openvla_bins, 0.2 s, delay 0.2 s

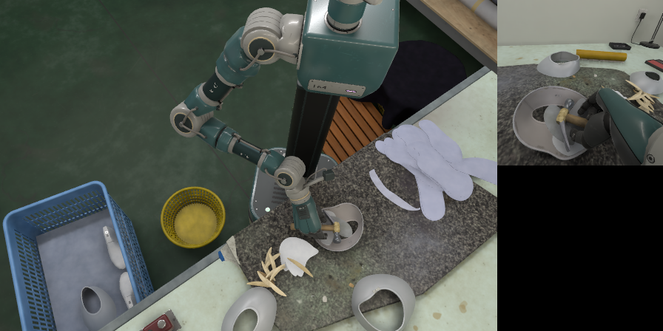R 223 184 1238, 51 38 77, -2 90 -43, 18, tips 15 23 124, 15 70 125, 7 44 74, -10 41 66, -21 39 60. Camera 1978, 0 -43 -90

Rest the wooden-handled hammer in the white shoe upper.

128 129 131 128 128 128 49 128 128 128 128 128 128 128 128 128 128 128 128 128 128 128
